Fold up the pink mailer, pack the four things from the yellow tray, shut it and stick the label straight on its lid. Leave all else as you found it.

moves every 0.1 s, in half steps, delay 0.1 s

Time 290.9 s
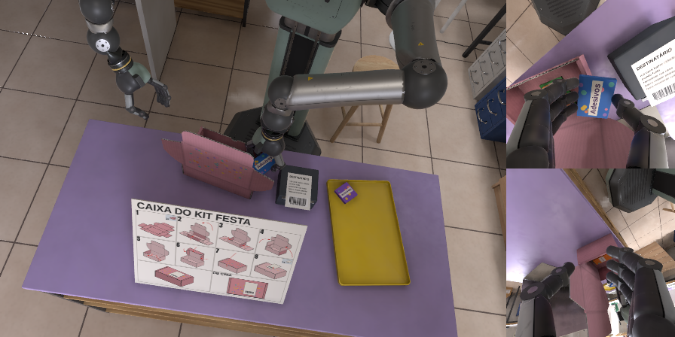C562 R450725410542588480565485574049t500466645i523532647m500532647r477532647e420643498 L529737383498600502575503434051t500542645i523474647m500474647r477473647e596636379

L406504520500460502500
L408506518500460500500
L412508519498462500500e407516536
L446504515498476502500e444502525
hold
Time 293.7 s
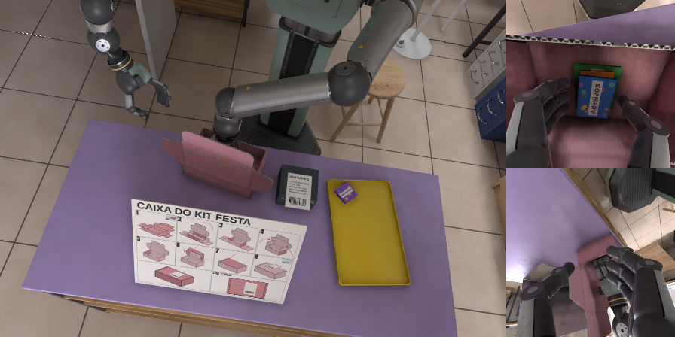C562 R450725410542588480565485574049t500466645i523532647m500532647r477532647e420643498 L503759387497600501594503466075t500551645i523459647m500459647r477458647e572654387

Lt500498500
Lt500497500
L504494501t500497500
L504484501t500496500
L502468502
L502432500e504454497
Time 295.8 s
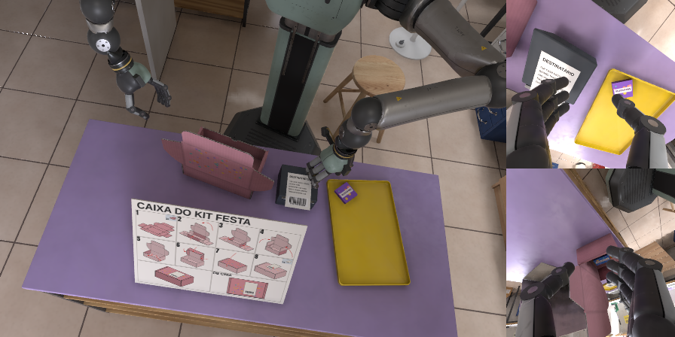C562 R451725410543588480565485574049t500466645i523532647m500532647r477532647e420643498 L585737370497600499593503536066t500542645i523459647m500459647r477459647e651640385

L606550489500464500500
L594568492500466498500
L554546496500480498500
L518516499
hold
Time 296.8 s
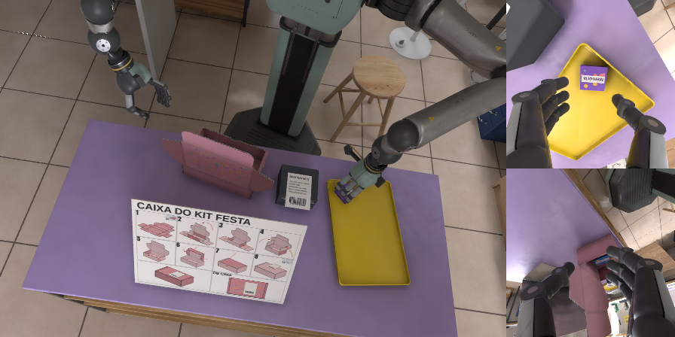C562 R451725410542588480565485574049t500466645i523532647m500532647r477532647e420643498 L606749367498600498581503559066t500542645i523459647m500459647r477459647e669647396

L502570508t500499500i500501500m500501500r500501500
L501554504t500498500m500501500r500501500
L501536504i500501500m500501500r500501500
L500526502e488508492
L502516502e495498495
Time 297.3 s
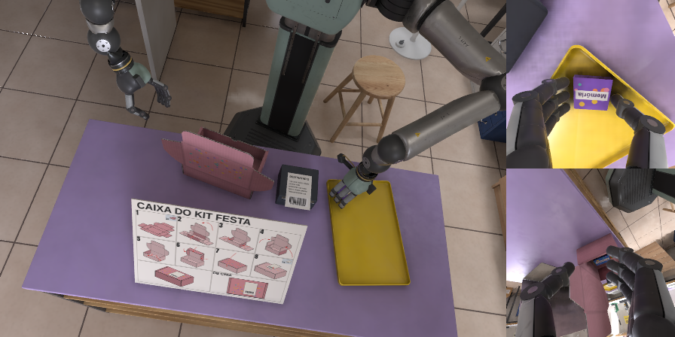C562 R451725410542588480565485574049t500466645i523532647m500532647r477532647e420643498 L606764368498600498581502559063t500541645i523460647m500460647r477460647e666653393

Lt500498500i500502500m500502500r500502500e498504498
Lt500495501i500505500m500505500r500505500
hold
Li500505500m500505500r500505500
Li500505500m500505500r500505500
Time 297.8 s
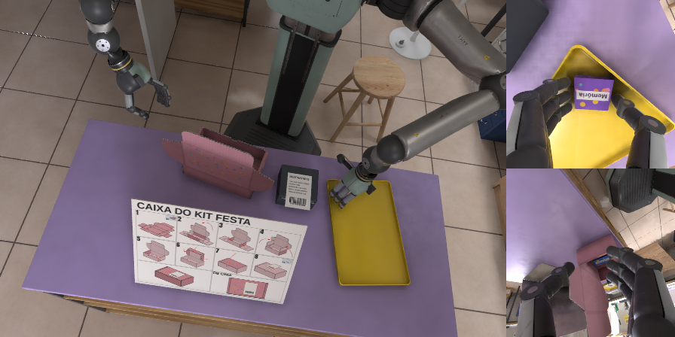C562 R450725411543588480565485574049t500466645i523532647m500532647r477532647e420642498 L606764368499600499581502559061t500542645i523462646m500463647r477465647e665652393

Lt500495500i500505500m500505500r500505500
Lt500499500i500505500m500505500r500505500
Li500505500m500505500r500505500
Lt500499500m500505500r500505500
Lt500499500i500505500m500505500r500505500
Lm500505500r500505500
Lt500499500i500505500m500505500r500505500
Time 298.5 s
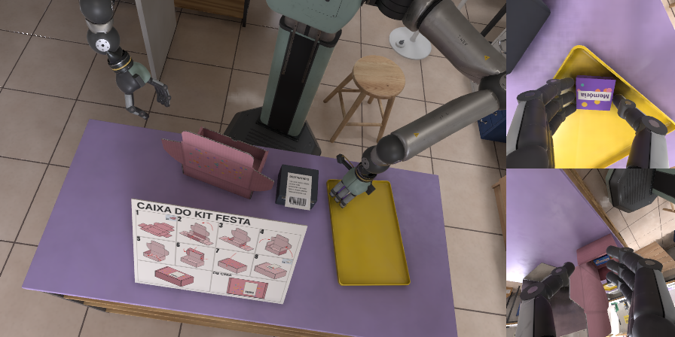C562 R450725411543588480565485574049t500466645i523532647m500532647r477532647e420642498 L606764368498600498581503559058t500544644i523467646m500468647r477471647e665652392

Lt500499501m500505500r500505500
Li500505500m500505500r500505500
Lm500505500r500505500
Li500505500m500505500r500500499
Lm500505500
Li500505500m500501500
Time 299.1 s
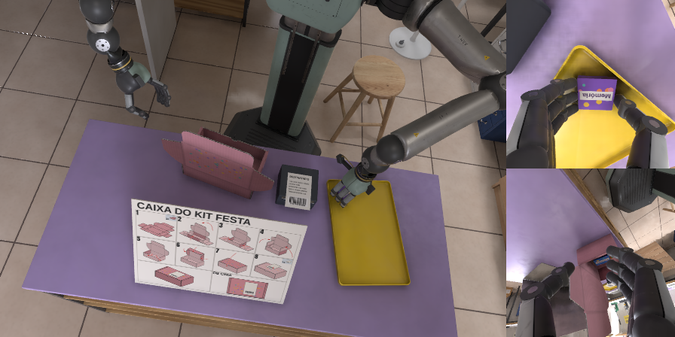C562 R450725411543588480565485574049t500466645i523532647m500532647r477532647e420642498 L605764368498600498581503559053t500544645i523473646m500474647r477474646e665652392

Lt500498500i500501500r500501500
Lt500494500i500502500m500502500r500503500
Lt500491500i500503499m500504499r500504500
hold
Lt500491500i500504499m500505499
Lr500504499
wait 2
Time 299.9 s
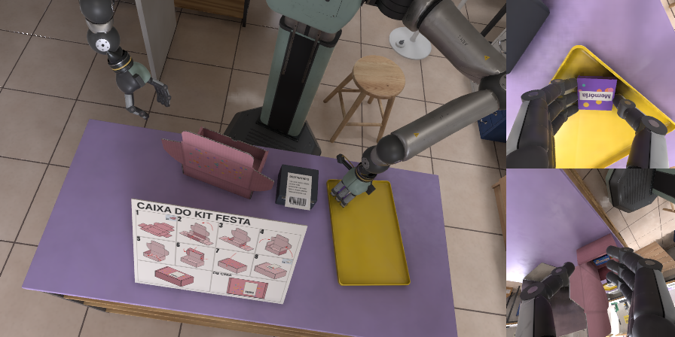C562 R450725411543588480565485574049t500466645i523532647m500532647r477532647e420642498 L606764368498600498581502559052t500543644i523473646m500474646r477475646e665652392

L507510505
L505504505
L505498505
L505490503
L503476504
L498460502498502502500
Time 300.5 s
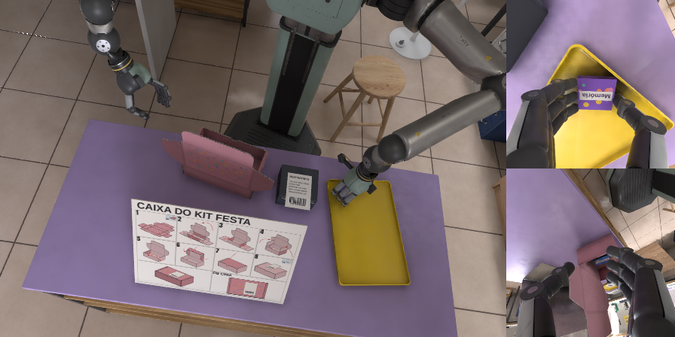C562 R451725410542588480565485574049t500466645i523532647m500532647r477532647e420642498 L607763368498600498581502559051t500543645i523473646m500474646r477475646e666652393

L488432502500512500500
Re503500493 L473412505500520500500e493464495
L448410506500524500500e472460481
L430424508500526500500e451466469
L414444509502526500500e433470458
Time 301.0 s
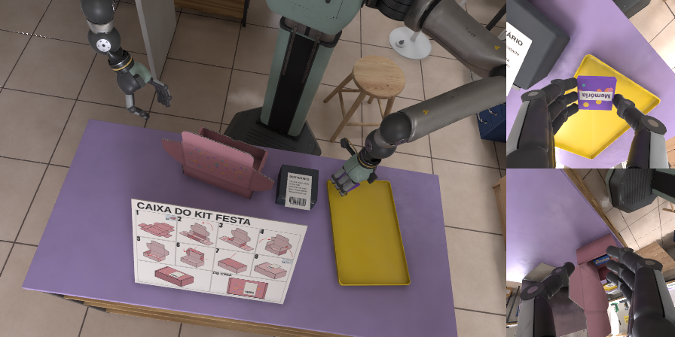C562 R451725410542588480565485574049t500466645i523532647m500532647r477532647e420642498 L596741369497600498590504544051t500543645i523473646m500474646r477475646e663643392

L405464513502526500500e415476453
L398484512500526500500e405484453
L394494512500526500500
L397500514500524500500
L394500519500526500500
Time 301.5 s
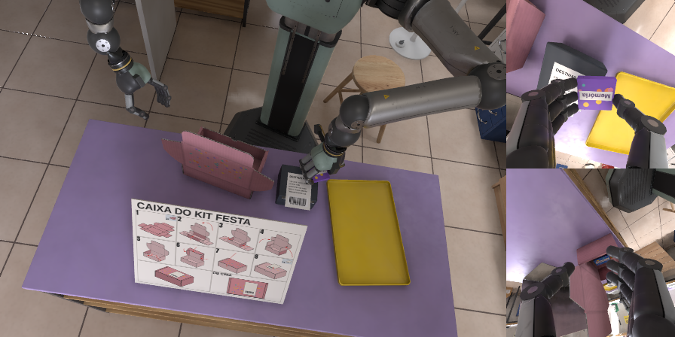C562 R450725410542588480565485574049t500466645i523532647m500532647r477532647e420642498 L569737372498600499598502521051t500543645i523473646m500474646r477475646e639639380

L394498523500526500500
L396498529500526502500e395496486
L400500530500524502500e399494493
L400498530498524502500
L398498530498526500500
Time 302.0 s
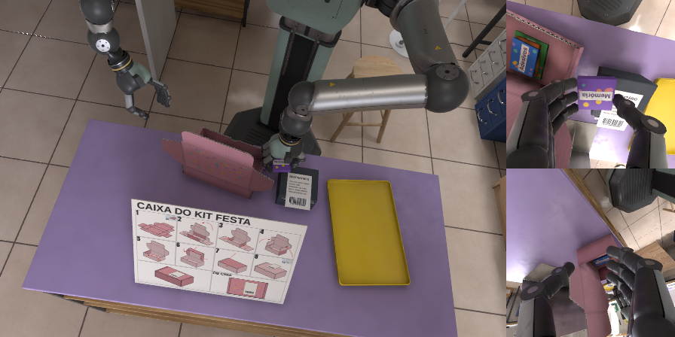C562 R450725410542588480565485574049t500466645i523532647m500532647r477532647e420642498 L542737379497600500600503500051t500543645i523473646m500474646r477475646e616638377

L402500529500526500500
L399502524500526502500
L397506516500524502500e397504526
L397508514500524500500e393504535
L405506513498524500500e402504540
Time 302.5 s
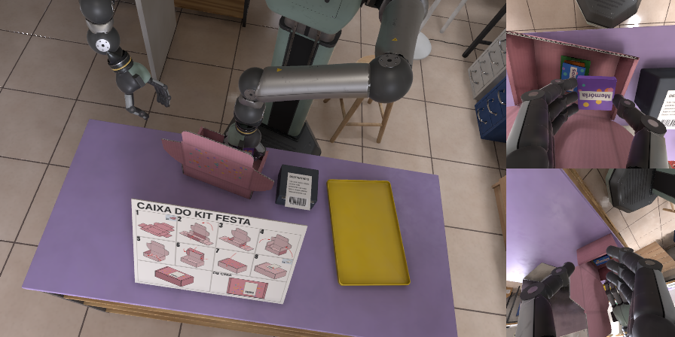C562 R450725410542588480565485574049t500466645i523532647m500532647r477532647e420642498 L511738385498600501596502473051t500543645i523473646m500474646r477475646e581640383

L442504507498514502500
hold
L504498499
hold
hold
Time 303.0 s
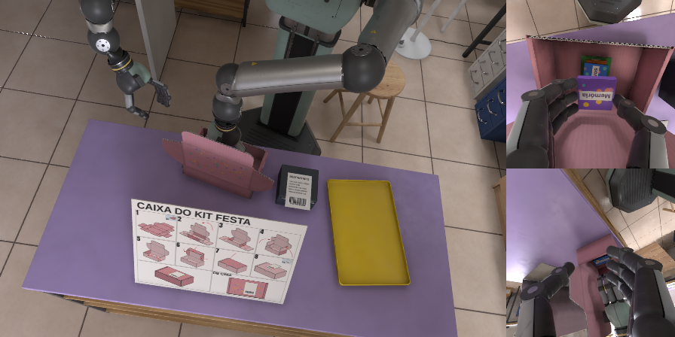C562 R451725410542588480565485574049t500466645i523532647m500532647r477532647e420642498 L503739386497600501594503467051t500543645i523473646m500474646r477475646e574640386

hold
L502524500
L504550497
L504562497
L501558496
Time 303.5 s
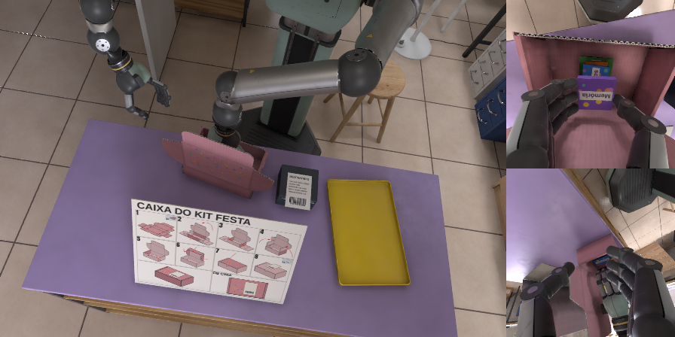C562 R450725410542588480565485574049t500466645i523532647m500532647r477532647e420642498 L503748385497600501595503467051t500543645i523473646m500474646r477475646e573646387

L502550500
L502538500
L504522501
L502510502t500494500i500503500m500504500r500503500
Lt500498500i500501500m500501500r500501500
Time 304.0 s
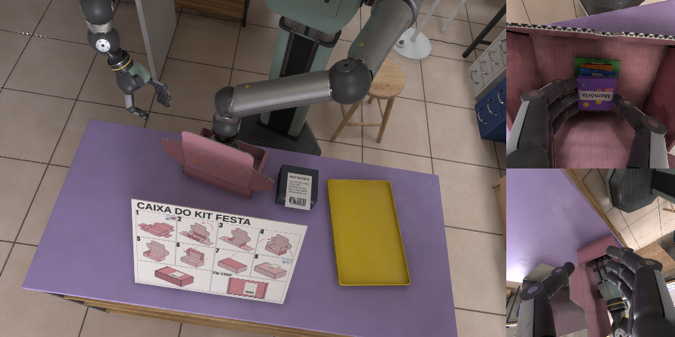C562 R450725410542588480565485574049t500466645i523532647m500532647r477532647e420642498 L503757385497600501595503467051t500543645i523473646m500474646r477475646e572652387

Lt500501500i500499500m500499500r500499500
hold
Lt500501500i500499500m500499500r500499500
Lt500501500i500499500m500499500r500499500
Lt500503500i500497500m500497500r500497500
L504498501t500507500i500491500m500491500r500491500
Lt500507500i500486500m500486500r500486500
Lt500505500m500487500r500486500
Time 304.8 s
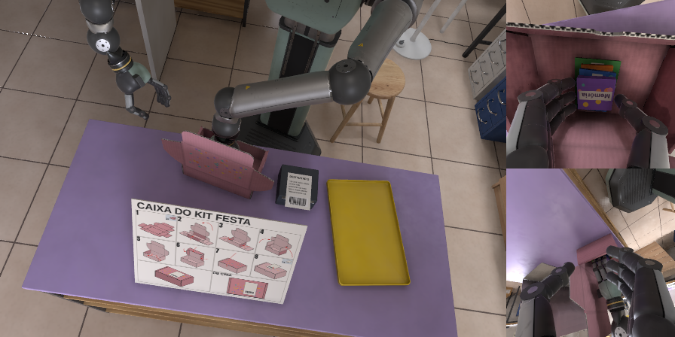C562 R450725410542588480565485574049t500466645i523532647m500532647r477532647e420642498 L503757385497600501594503467063t500548645i523466646m500467647r477468647e572652387

L502498502t500501500
Lt500499500
Lt500498500
L502496502t500497500
L502494502t500497500
L502484502t500496500
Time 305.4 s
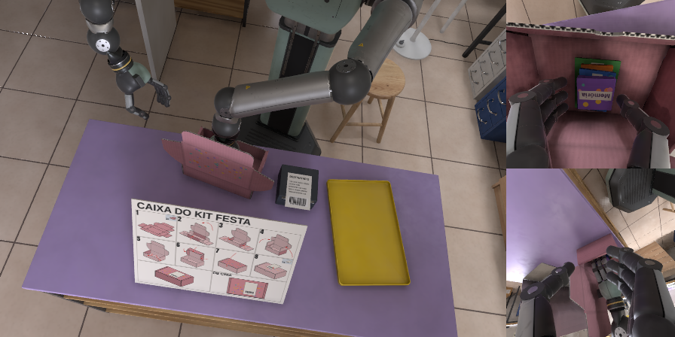C562 R450725410542588480565485574049t500466645i523532647m500532647r477532647e420642498 L503757385497600501594503467075t500549645i523457646m500457647r477457647e572652387

L502470502
L502442502
L513418502500504500500i500502500m500502500r500502500e513444495
L551420500494516503500t500495500i500505500m500505500r500505500
L595440496491530508500t500492500i500509500m500508500r500509500
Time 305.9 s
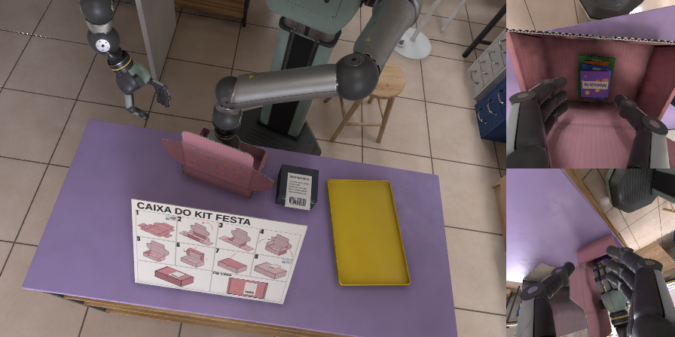C562 R450725410543588480565485574049t500466645i523532647m500532647r477532647e420642498 L503746385497600500594503466072t500546645i523457646m500457647r477457647e574644386

L616452490490540512500t500489500i500505500m500505500r500505500
R506498499 L620456481489548514500t500495500i500505500m500505500r500505500
R502500487 L619462471487558519500t500495500i500504500m500505500r500504500e664470484
R497500476 L615468461488566523500t500498500i500502500m500502500r500502500e684482501
R500500469 L607472453489570527500t500494500i500503500m500503500r500503500e685500521
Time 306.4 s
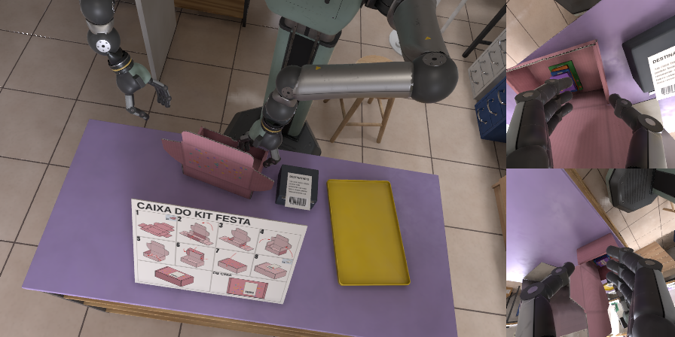C562 R450725409543588480565485574049t500466645i523532647m500532647r477532647e420642497 L532732380483598493573508432055t500537645i523465646m500465647r477465647e612632378

R501502471500500500500 L597476444493570528500t500498500i500502500r500502500e668514536
R501500471 L585474432496572529500t500497500m500503500r500502500e637518543
R499500474 L570476431498570529500t500501500m500501500e590516535
R499500484 L541484457500544518500
L513492483t500501500
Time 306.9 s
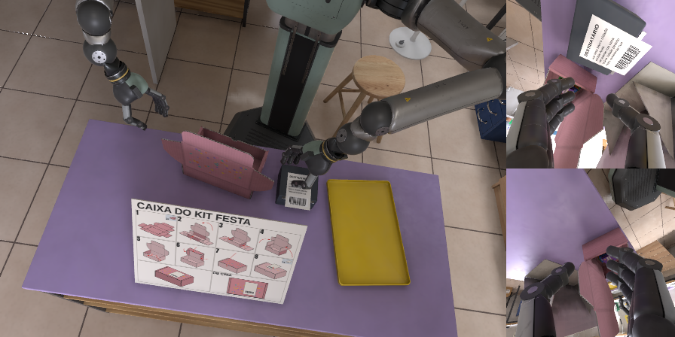C562 R450725401543588480565485574049t500466645i523532647m500532647r477532647e422642489 L555725365456590507513514402048t500534645i523468646m500468647r477468647e653634386

hold
hold
hold
hold
R502498500
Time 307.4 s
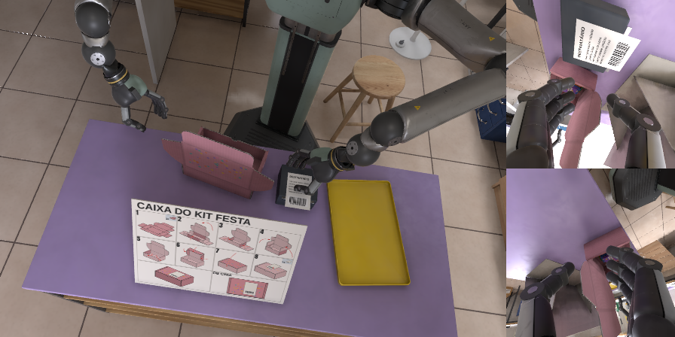C562 R450725400543588480565485574049t500466645i523532647m500532647r477532647e422642488 L557724362454588511505515401049t500534645i523468646m500468647r477468647e654635387

hold
R500498502
hold
hold
hold
R505496475 L481498485
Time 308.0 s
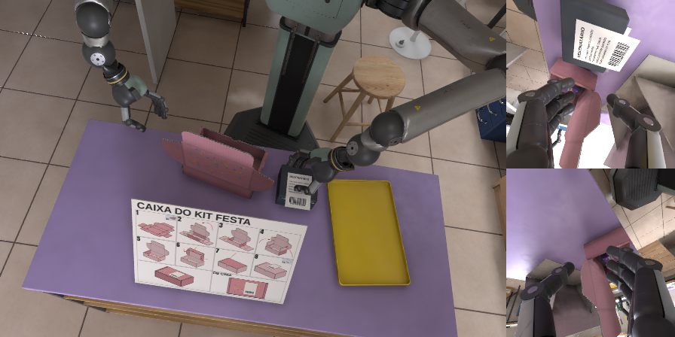C562 R450725400543588480565485574049t500466645i523532647m500532647r477532647e422642488 L557724362454588511505515401049t500534645i523468646m500468647r477468647e654635387

R510494449 L461496467
R516496438 L450496461
R522498445 L451498471
R539496462 L446496492
R555498479 L446498515
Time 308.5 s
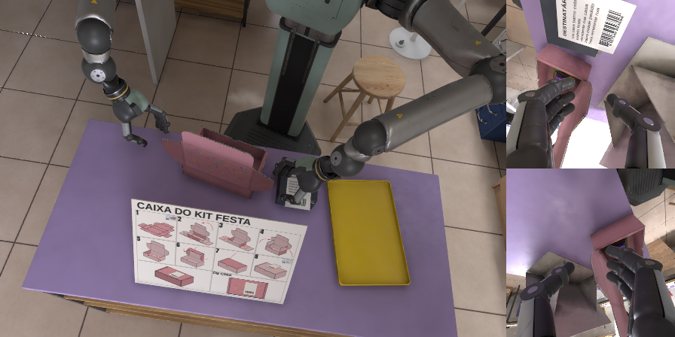C562 R453725387543588481565485574049t500466645i523532647m500532647r477532647e426641476 L545724354454588511505515401049t500534645i523468646m500468647r477468647e643634383

R562500484 L442500526
R560500484502506500500 L445500523500496498500
R545496489517534503500 L461498518509466486500e445494488
R526494499532564506500 L480494514522436475500e447486492
R518492507534576508500 L491492516522424475500e450492494
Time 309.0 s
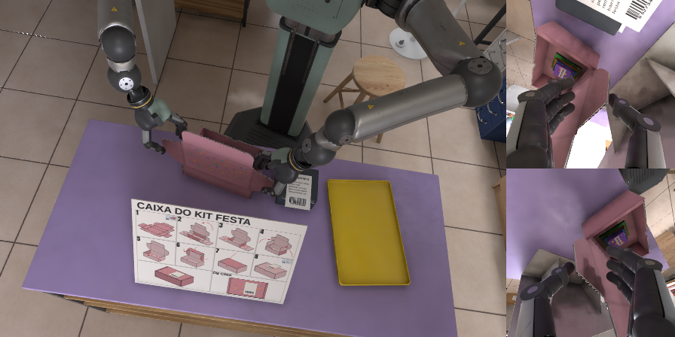C562 R467725382538591481577480560049t500466645i523532647m500532647r477532647e429642470 L532724360459591508523519405049t500534645i523468646m500468647r477468647e631634379

R516496511527574505500t500501500 L495494517517426480500t500499500e460498496
R518496517514566499500 L498496523511434492500
R521498522503562495500i500499500 L499498529504438501500m500501500
R525498526495558497500m500499500r500499500 L495498536497442505500i500501500r500501500
R533498524492550500500t500502500 L489498539493450505500t500498500
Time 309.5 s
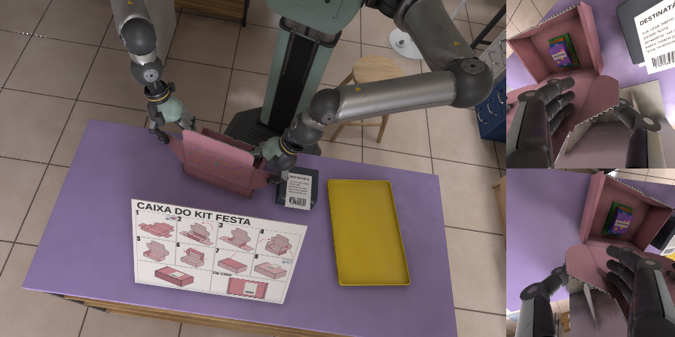C562 R472724386523594474597475494049t500465645i523532647m500532647r477532647e428645473 L531723366467594494579524444049t500535645i523468646m500469647r477469647e626634378

R541498521490536500500 L480498543491464508500
R548498515492518500500t500503500 L474500542493482505500
R554498508t500504500 L463500538t500496499e456494496
R551494500498500498500t500502500i500503500m500503500r500504500 L461494530500500502500t500498499i500498500m500497500r500496500
R516474499497494493500 L487474509502506508500
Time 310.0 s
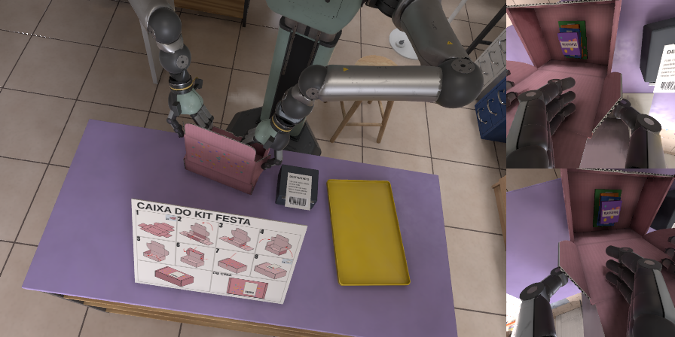C562 R482724389517592466594475478050t500464645i523531647m500531647r477531647e427647474 L525723375466592483587525458050t500536645i523468646m500469647r477469647e621635378

R472452503492482489500t500503499m500502500r500503500 L526452485501516514500i500498500
R435444511486460489500r500501500e470484577 L563442469498540519500r500499500
R412448517478436490500e472486587 L588448458490564522500e650506538
R403476517472426491500t500500499e480496567 L592478451484574523500t500499500e635516545
R398504510468424492500t500499500 L587506444481576526500t500501500e606530542
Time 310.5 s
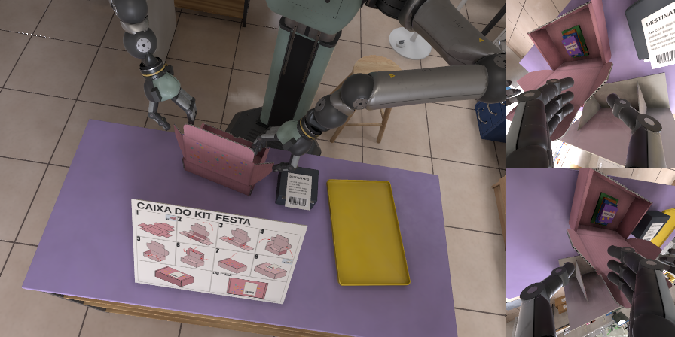C562 R469713392538585464593466517050t500466645i523534647m500534647r477534646e422644488 L537712368448585495562534429051t500534644i523467646m500466647r477466647e643634382

R409532493462422491500 L566534440476578531500e565540528
R430558475451420489500 L541558439469580539500e522548508
R459576459443420489500 L509576443464582544500e480552480
R497578444435426490500t500499500 L470578453456576547500e438558463
R516564448444442493500 L457564468461558542500e428552465
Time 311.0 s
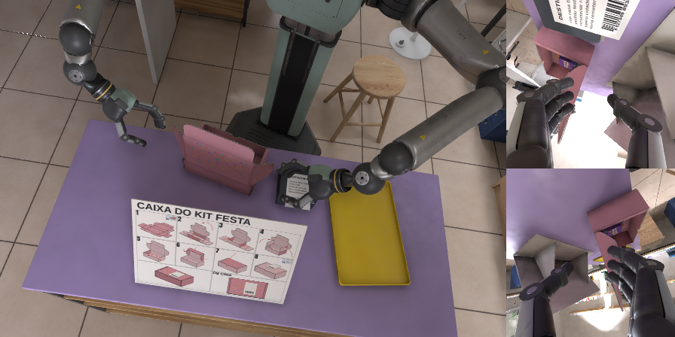C562 R452728384573562472544489589051t500465645i523534647m500534647r477534646e426652475 L545727351426563523479511403052t500535644i523466646m500466647r477466647e652648385

R511530475471472496500 L475532489478528523500e458528482
R506502499 Le487508494
R503492507496500501500
R503496506
hold
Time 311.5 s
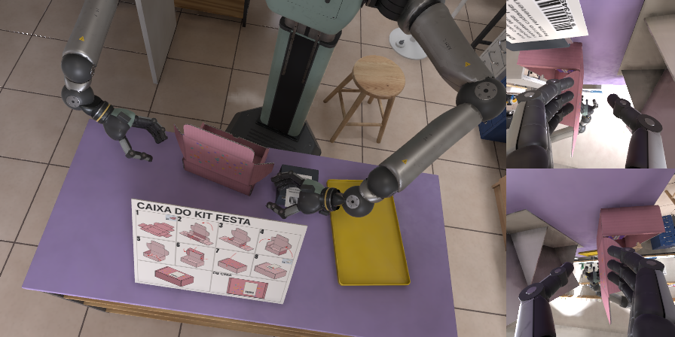C562 R453732381578557473532501595052t500464645i523534647m500534647r477534646e429655470 L542731350423557527467499406052t500535644i523466646m500466647r477466647e647651383

hold
hold
R500500502 L498498500
R500500502 L498498500
hold
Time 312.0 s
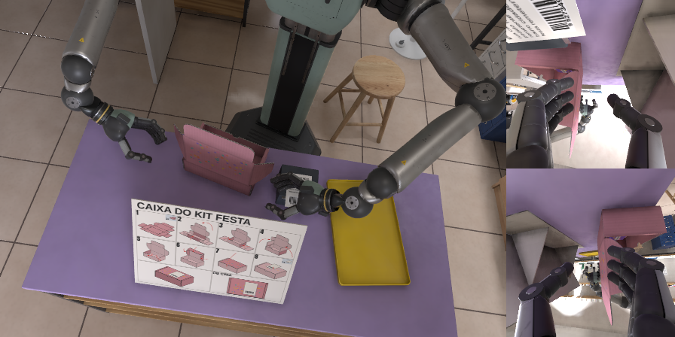C562 R453732380578557473532501595052t500464645i523534647m500534647r477534646e430656469 L541731349423557527467499406052t500535644i523466646m500466647r477466647e647651382

hold
R524500530498502500500 L492500534498502500500
R545500554496504503500 L480500567494504501500
R553496551496504503500 L473496570
R554494528 L468496555
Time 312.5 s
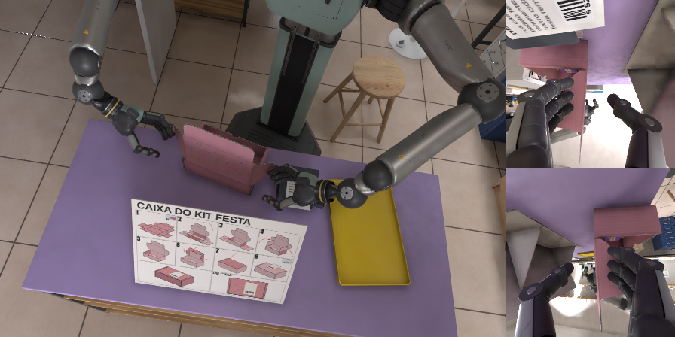C562 R459733387576558471534502594052t500464645i523534647m500534647r477534646e426656478 L538732358423558526465497406052t500535644i523466646m500466647r477466647e649651383

R553498502 L462500534
R553502488t500501500i500498500m500498500r500499500 L456502523t500499500i500501500m500502500r500502500
R546500483t500502500 L456500515t500498500r500501500
R540498484t500507499i500496499m500496499r500497500 L462500514t500493499i500504499m500504499r500503499
R532496486t500516497i500492498m500492499r500492499 L467498510t500485497i500508499m500508498r500507499
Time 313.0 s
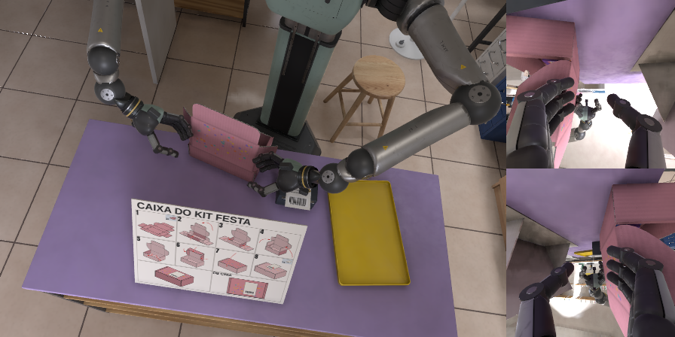C562 R473733385576558471534502594048t500466644i523532647m500532646r477532646e425659480 L527732365423558527465497406048t500533644i523468646m500468647r477468646e643653381

R526496485t500524493i500487497m500487497r500487497 L471496506t500476493i500513498m500513497r500512498
R520496488t500498501i500500501m500500501r500500501 L478496502t500476492i500514497m500514497r500514497
R513498493t500495502i500501501m500501501r500501501 L488500500t500480493i500513497m500513497r500513497
R508498498t500495504i500499502m500499502r500499502 L493500503t500487496i500511498m500511498r500511498
R508498498t500502501 L493498505t500513507i500495503m500494503r500494503
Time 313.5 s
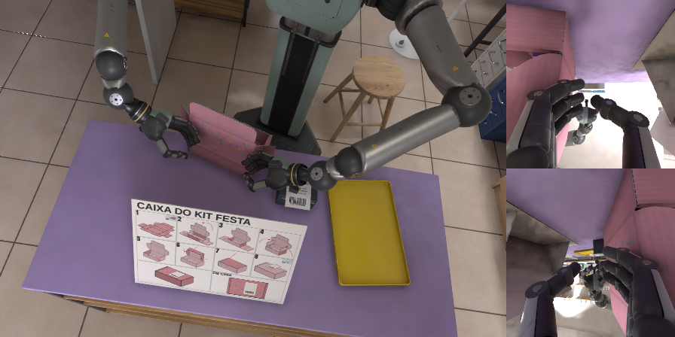C562 R478733382576558471534503594034t500475644i523527646m500526646r477527646e426659478 L521732366423558527465497406005t500507637i523484643m500484643r477484643e639654380

R510498498t500503501i500495500m500495500r500495500 L493498503t500513509i500495504m500495504r500495504
R510498498t500504501i500494500m500494500r500495500 L494498503t500508507i500498503m500498503r500498503
R510500498t500504501i500494500m500494500r500494500 L494498503t500501503i500503501
R510498498t500505500i500495500m500495500r500495500 L493498503t500497501i500505500m500504500r500505500
R510498498t500506500i500494500m500494500r500495500 L493498503t500496500i500505500m500504500r500505500
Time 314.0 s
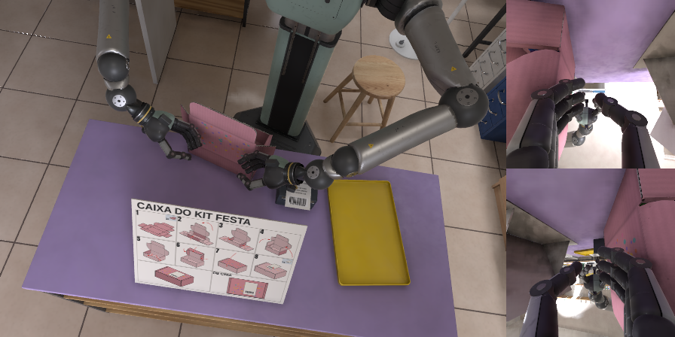C562 R480733381576558471534503594022t500479645i523519647m500518647r477519647e426660477 L519731366423558526465497406015t500515645i523483647m500483646r477483647e638654380

R507498497t500506500i500494500m500494500r500494500 L493498503t500495500i500505500m500504500r500505500
R509498496t500506500i500494500m500494500r500495500 L493498503t500495500i500505500m500504500r500505500
R508498498t500506500i500494500m500494500r500494500 L493498503t500496500i500505500m500504500r500505500
R506498501t500506500i500494500m500494500r500494500 Lt500495500i500505500m500504500r500505500
R502498502t500506500i500494500m500494500r500494500 Li500505500m500505500r500505500
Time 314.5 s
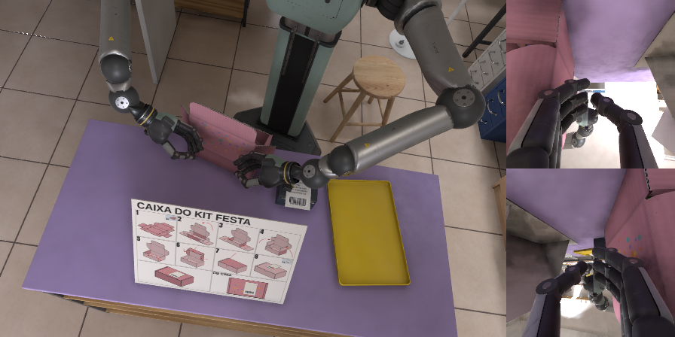C562 R482733380576558471534502594004t500488645i523510647m500509647r477511647e427660475 L517731367423558527465497406002t500509645i523491647m500489646r477491647e636654379

Rt500506500i500494500m500495500r500494500 Li500505500m500505500r500505500
Rt500506498i500496499m500496499r500497499 Lm500505500
Rt500515492i500491496m500491496r500491496 Lt500495498i500503499m500503499r500503499
Rt500518491i500490496m500488495r500490496 Lt500491496i500504498m500505498r500504498
Rt500511495i500496498m500492496r500495498 Lt500496498i500501499m500502498r500501499
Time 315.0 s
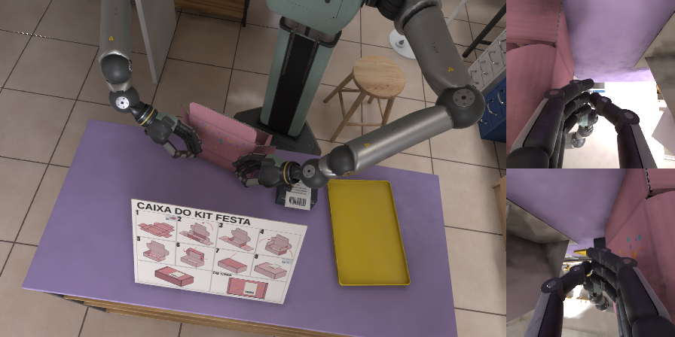C562 R482733380576558471534503594000t500494644i523501645m500507647r477502645e427660475 L517731367423558526465497406000t500506645i523496646m500492647r477496646e636654379

Rt500502499i500503501m500495498r500503501 Lt500497499m500502499
Rt500499500i500505502m500495498r500505502 Lm500503499
Rr500504502
R503496504
R503496506 L503496506
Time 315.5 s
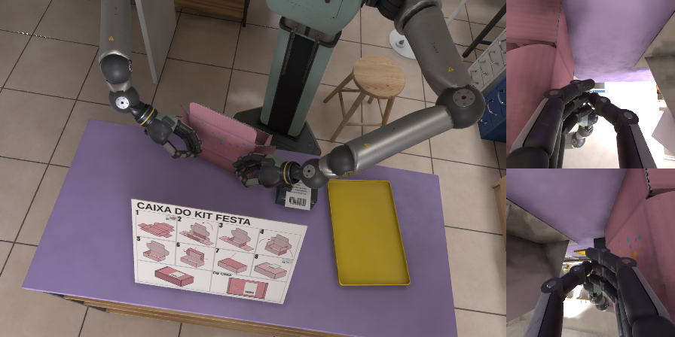C562 R482733380576558471534503594000t500493644i523502645m500508648r477503645e427660475 L517731367423558526466497406000t500505645i523497646m500491647r477497646e636654379

R501496506
hold
hold
R496498503 L506496499
R470492512t500499500i500503501m500498499r500502501 L532490486t500500499i500498501m500502499r500498501
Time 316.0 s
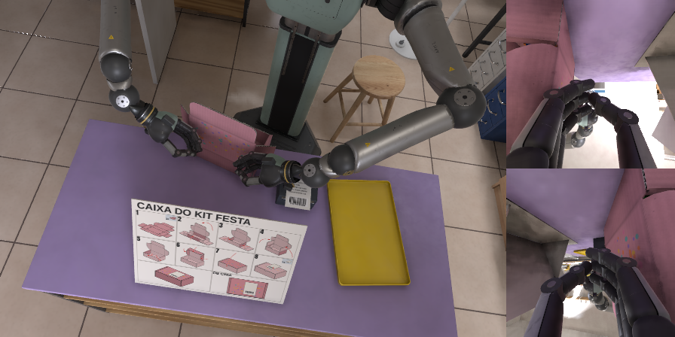C562 R482732380576558471534503594000t500493644i523502646m500508647r477503646e427660476 L517731367423558526466497406000t500505645i523497646m500491647r477496646e636654379

R439488524t500492500i500510501m500506499r500510501e491480514 L562482472t500508500i500490501m500495499r500491501
R427484531t500484501i500516501m500514500r500516501 L576476471500496498500t500516500i500484501m500490499r500484501e548476515
R425484531t500484500i500516500m500515500r500516500 L578474481499490494500t500517500i500484500m500488500r500484500e555472520
R429484534500504502500i500512500 L578474501500482488500i500489500r500489500e565470528
R435484541503510504500t500494500 L577472520498472480500t500507500
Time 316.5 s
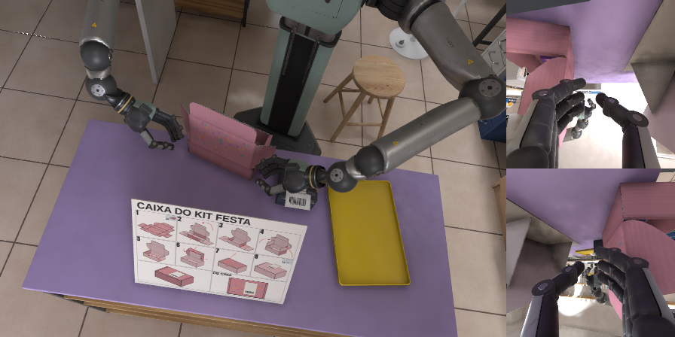C562 R462729388575558469536503593025t500478645i523519646m500521647r477520647e423655483 L536726361424561520473498404023t500521645i523481646m500480647r477480646e652648385

R450476557508522509500 L572470535497466476500
R463474570511534514500m500500499 L564472547499462472500
R472472577513540516500 L549476562498456470500
R480476573515542515500m500499500 L531480573498454468500
R497480568516546517500 L505490578499460472500e461462479
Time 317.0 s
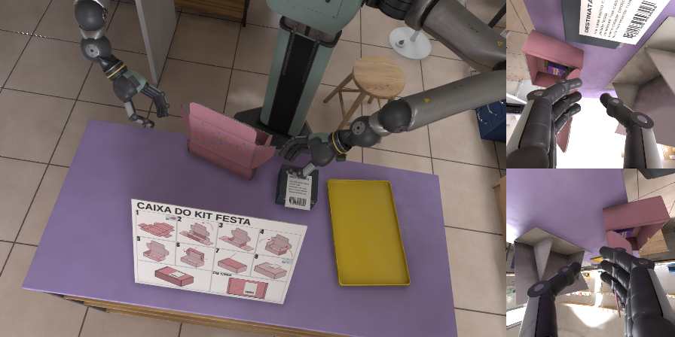C562 R452723405556570456562500578029t500476645i523522646m500522646r477522646e419651511 L552720375440579493510498401028t500524645i523478647m500478647r477478646e666641394

R518484560516548517500 L484496572498472478500
R533488555518548517500 L485500546498486488500
R542488549516544517500 L495500517499496496500
R560494545513534514500
R568498538510526510500
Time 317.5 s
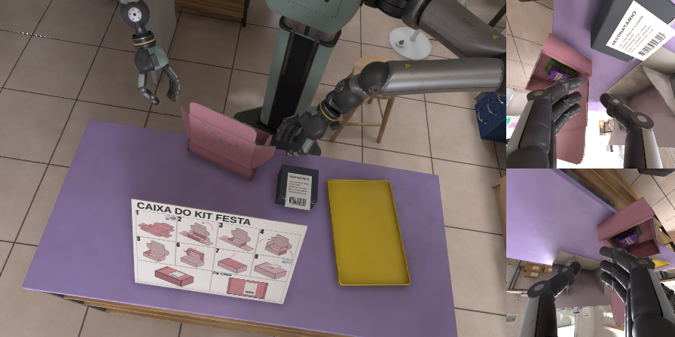C562 R461720419524583450588502547028t500476645i523522646m500522647r477522646e420649526 L549719384450585484523495403028t500524645i523478647m500478647r477478646e657635389

R547500523505514505500 L502500502500500500500
hold
R500500502500500500500
L500498502
hold
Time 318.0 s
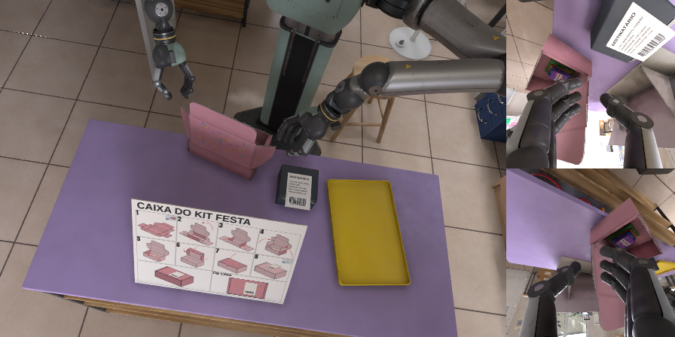C562 R466721422519585450591504541028t500476645i523522646m500522647r477522646e420649524 L549720384450585484523495403028t500524645i523478647m500478647r477478646e657635388

hold
hold
R510510480500498500500t500501500m500499500 L477510496500496500500t500499500i500501500m500501500
R518520458t500504499i500498500m500497499r500498500 L453520491500494500500t500496499i500502499m500503499r500502499
R521526451t500503500i500497500m500497500r500497500e494498428 L446526486t500497500i500503500m500503500r500503500
